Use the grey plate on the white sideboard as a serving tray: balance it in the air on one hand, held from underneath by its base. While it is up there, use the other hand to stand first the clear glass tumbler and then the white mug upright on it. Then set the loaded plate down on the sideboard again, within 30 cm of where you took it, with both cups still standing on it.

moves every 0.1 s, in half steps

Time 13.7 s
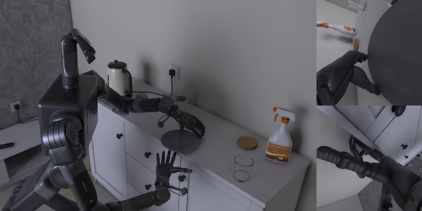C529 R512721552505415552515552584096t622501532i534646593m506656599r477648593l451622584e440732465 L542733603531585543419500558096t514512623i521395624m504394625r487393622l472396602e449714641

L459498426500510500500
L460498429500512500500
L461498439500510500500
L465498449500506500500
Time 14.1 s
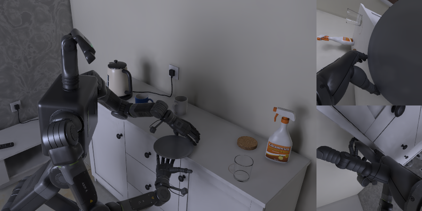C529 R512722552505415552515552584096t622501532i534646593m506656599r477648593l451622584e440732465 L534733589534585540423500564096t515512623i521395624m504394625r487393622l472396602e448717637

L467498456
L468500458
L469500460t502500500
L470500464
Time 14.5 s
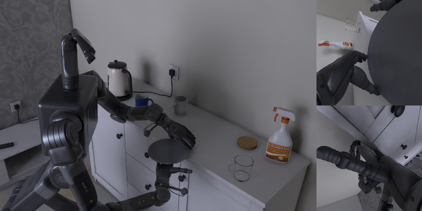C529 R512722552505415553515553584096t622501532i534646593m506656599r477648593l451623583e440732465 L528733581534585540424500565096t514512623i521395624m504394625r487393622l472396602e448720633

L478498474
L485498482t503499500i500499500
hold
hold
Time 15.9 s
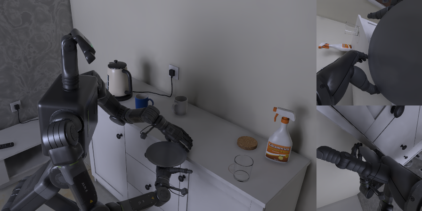C529 R512722552505415553515553583096t622501532i534647592m506656599r477648593l451623583e440732464 L525734577534585540424500565096t516510623i521394624m504394625r487393622l472396602e447722631

L499498498500500500500
hold
Li501501501
Li501502501
Li501501500
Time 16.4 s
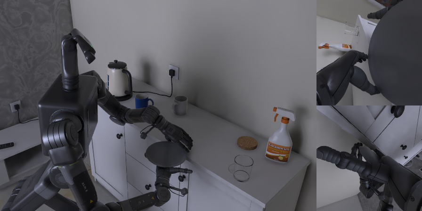C529 R512722552505415553515553583096t622501532i534647592m506656599r477648593l451623584e440732464 L525734577534585540424500565096t516509623i521394624m504394625r487393622l472396602e448722631

hold
Li500501500
Li500502500
Li500503501
Li500504501
Li500505502
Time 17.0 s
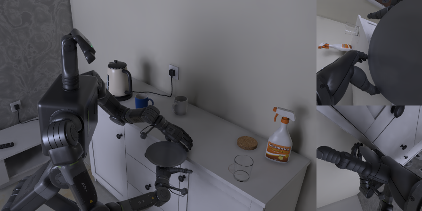C529 R512722552505415553515553583096t622501532i534647592m505656599r477648593l451623584e440732465 L525734577534585540424500565096t516510623i521397625m504394625r487393622l472396602e448722631

Li500506502
Li500507502
Lt501498500
Li500505501
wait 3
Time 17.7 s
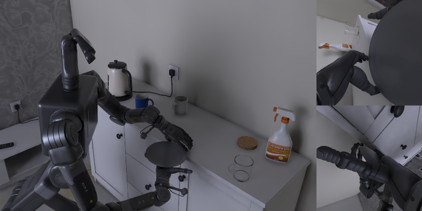C529 R512722552505415553515553583096t622501532i534647591m505657598r477648593l451623584e440732465 L525733577534585540424500565096t516509622i520402626m504394625r487393622l472396602e448722631

Li501503501
hold
hold
Li501504501
hold
Li501503500
Li501502500
L497498499
Li501503501
Li501504501
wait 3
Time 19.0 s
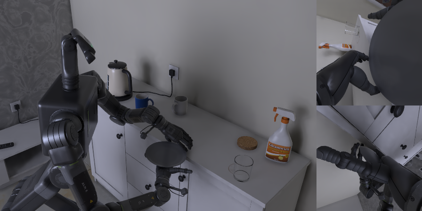C529 R512722552505415553515553583096t622501532i534648591m505657598r477648593l451623584e440732464 L525733577534585540424500565096t516509623i521403626m504394625r487393622l472396602e448722631

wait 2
Lt500500501
hold
Lt500499500i500503501
hold
Li500502501
Li501500500
Li501500499
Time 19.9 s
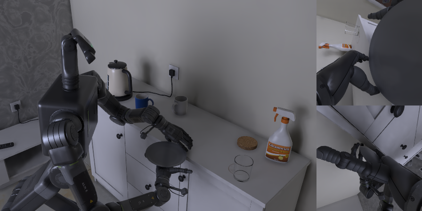C529 R512722552505415553515553583096t622501532i533648591m505657598r477648593l451623584e440732465 L525733577534585540424500565096t515509622i520402627m504394625r487393622l472396602e448722631

Li501499499
Lt501500500i502496498
R500494500 L501496502i502494498
L506490506i502492497
R500492500503502497500 L517480507501502502500t501500501i501492497
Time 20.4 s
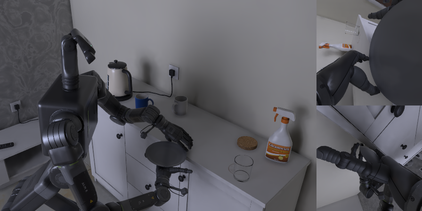C529 R512722552505415553515553583096t622501532i534648591m505657598r477648593l451623584e440732465 L525733578534585540424500565096t516509622i522401626m504394625r487393622l472396602e448722631

R498492501 L533468499501506502500t500503501i500492497
R496492501 L548458481500512500500i499494498
R497490499 L561450457499518498500t499502500
R497490497 L567448438499524498500i500497499
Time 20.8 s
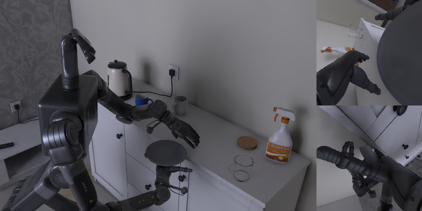C529 R512720552505415552516552584096t622501532i534647592m505657598r477648593l451623584e440732465 L535725574537585537429500571096t516512623i521396625m504394625r487393622l472396602e458718628

R497490497 L568446429501526497500
R497486499 L568446429501526497500
R496484499 L568448429499526498500
R496478499502500499500 L570454428499524498500
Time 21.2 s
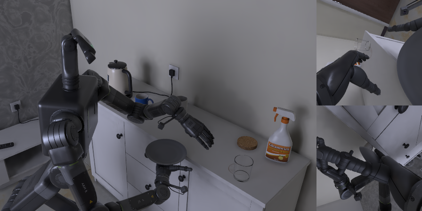C529 R512718552505415552516552584096t622501532i534647592m505657598r477648593l451623584e439732464 L550715559543585530443500582096t515512623i521396625m504394625r487393622l472396602e474710617

R497468499 L574464429501524497500
R500452500 L578472428501524497500
R500440500 L581482429499524498500
R498434501 L583488428499524498500
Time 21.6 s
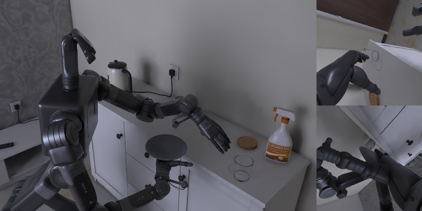C529 R512710552505414551516551584096t622501532i534647592m505657598r477648593l451623584e440731461 L566709545548584523458499591096t515512623i521396625m504394625r487393622l472396602e486701605

R498432501 L585492429499524498500
R499434503 L581492431499524496500
R499438503 L576492435499522496500
R499444503 L566494442499520498500
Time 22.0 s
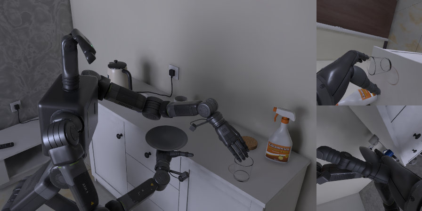C529 R512698552505414552517552584096t622501532i534647592m505657598r477648593l451623584e443729458 L584708530552584515474499596096t515512623i521396625m504394625r487393622l472396602e494687589

R499456503 L548494457499514498500e521424439
R498472501 L531496474499510498500e512438462
R498486501 L514496493
hold
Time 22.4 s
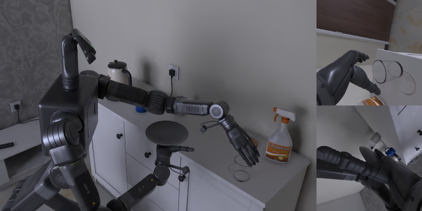C529 R512692552505414551516551584096t622501532i534647592m505657598r477648593l451623584e445728456 L591708523553584511481499598096t515512623i521396625m504394625r487393622l472396602e497674579

L499498503
hold
hold
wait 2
R497496503 L497498503
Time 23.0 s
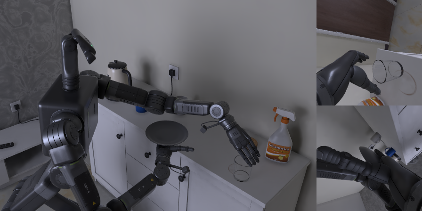C529 R512692552505414551516551584096t622501532i534647592m505657598r477648593l451623584e445728456 L592708523553584510481500598096t515512623i521396625m504394625r487393622l472396602e497674579

R498496505
L497498503
hold
L496498501
hold
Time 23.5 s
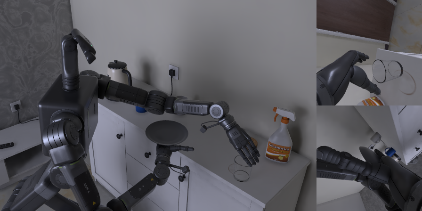C529 R512692552505414551516551584096t622501532i534647592m505657598r477648593l451623584e445728456 L591708523553584510481500598096t515512623i521396625m504394625r487393622l472396602e497675580

hold
L496502501
L496510501
L496526501499500498500e498508507
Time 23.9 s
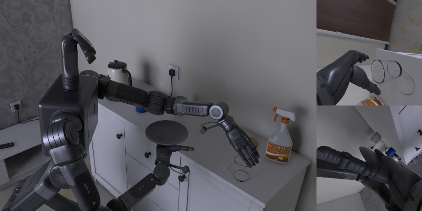C529 R512692552505414551516551584096t622501532i534647592m505657598r477648593l451623584e445728456 L591709523554584510481500598096t515512623i521396625m504394625r487393622l472396602e497676580

L496540501e499512509
L495548504e499514509
L494550502e498514505
L496540501e496508501
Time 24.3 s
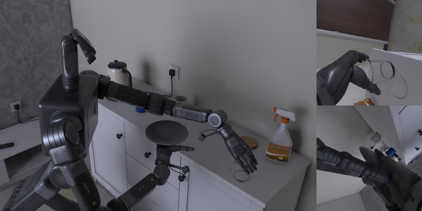C529 R512692552505414551516551584096t622501532i534647592m505657598r477648593l451623584e445728456 L591720524554584510481500598096t515512623i521396625m504394625r487393622l472396602e496678582

L496528501e497504499
L496512501
hold
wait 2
Lt500497501i500504501m500504500r500504500l500503502
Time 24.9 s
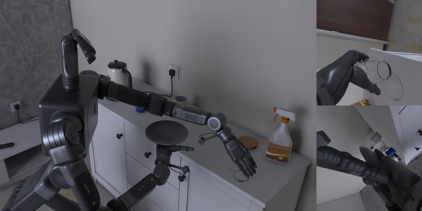C529 R512692552505414551516551584096t622501532i534647592m505657598r477648593l451623584e445728456 L591723524554584510481500598096t515512623i521396625m504394625r487393622l472396602e496679582

Lt500496501i500505501m500505500r500505500
Lt500496501m500505500r500505500l500503502
Lt500495501i500499499m500505500r500505500l500504502
Lt500494500i500497498m500505500r500505500
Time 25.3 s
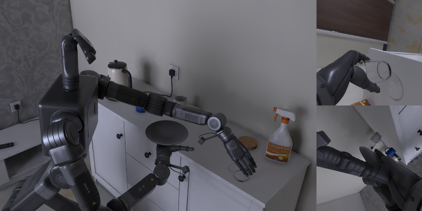C529 R512692552505414551516551584096t622501532i534647592m505657598r477648593l451623584e445728456 L591723524554584510481500598090t515507624i521405627m504400625r488400622l472400605e496679582

Li500496498m500505500r500505500l500503501
Lt500496500i500491498m500505500r500505500
Lt500495500m500505500r500505500
Lt500495500m500505500r500505500l501504502
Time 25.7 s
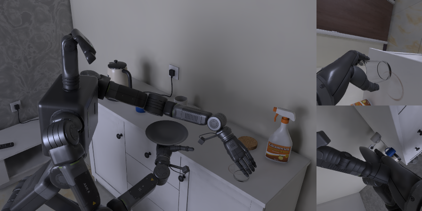C529 R512692552505414551516551584096t622501532i534647592m505657598r477648593l451623584e445728456 L591723524554584510481500598082t515500625i521400626m504407625r488406622l472403606e496679582

Lt500496500m500505500r500505500l501509504
Lt499500500m500505500r500505500l500513503
Lm500505500r500505500l500509501
Lt500494500i500501500m500501500r500497500l500495498
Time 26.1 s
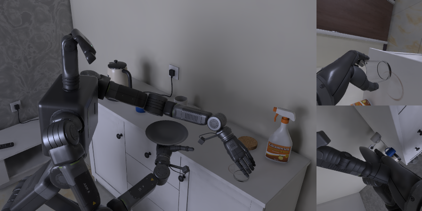C529 R512692552505414551516551584096t622501532i534647592m505657598r477648593l451623584e445728456 L591723524554584510481500598080t515499624i521398625m504411625r488413622l472416609e496679582

Lt501484500i500505501m500502499
Lt501475499i500509502m500504499
Lt501478499m500507499
Lt501479499i500505501m500510500r500501500l500500501
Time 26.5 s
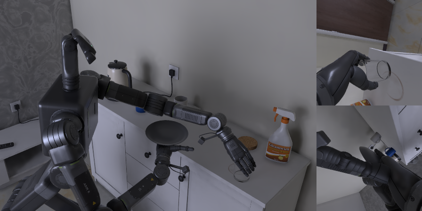C529 R512692552505414551516551584096t622501532i534647592m505657598r477648593l451623584e445728456 L591722524554584510481500598072t515494625i521404627m504410625r488408622l472407608e496679582

hold
hold
L498488501
R498498501501500502500 L496476501
R499498503 L491454505499498498500e509482531
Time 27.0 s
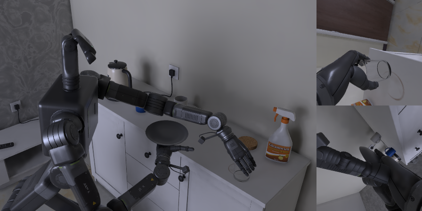C529 R513692552505414551516551584096t622501532i534647592m505657598r477648593l451623584e445728456 L591721524554584510481500598072t516495625i521405627m504410625r488409622l472408608e496678582

R501498504501502502500 L481438513
R506496511500504500500 L462430531
R510496516500506500500 L446432545
R514496521500506500500 L435436557500498500500
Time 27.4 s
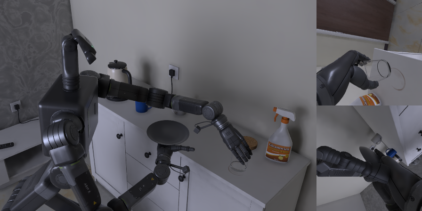C529 R514692554507415552518552584096t622501532i534647592m505657598r477648593l451623584e445728458 L585709529555583511480500598070t517493625i521407628m504409626r488409622l472408608e497677597

R516496522500506500500 L430438561t498480498i499501500m501512498r500503500
R517496519500508500500 L429438562498498501500
R516496520501508502500 L428438560498498501500
R516494520501508502500 L428438560501498502500
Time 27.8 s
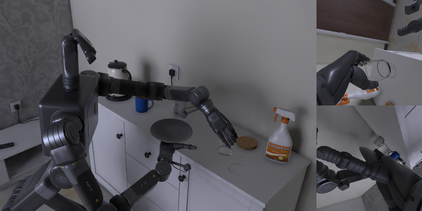C529 R518692558509415551522552582096t622501532i534647592m505657598r477648593l451623584e447729462 L571697541555583511479501598070t517493625i521407628m504409625r487410621l472408608e494677617

R516494520500508500500 L428438560501498502500
R517494519500508500500 L428440560
R517496519500508500500 L427446558500498500500
R519496523500508500500 L423460557500496500500
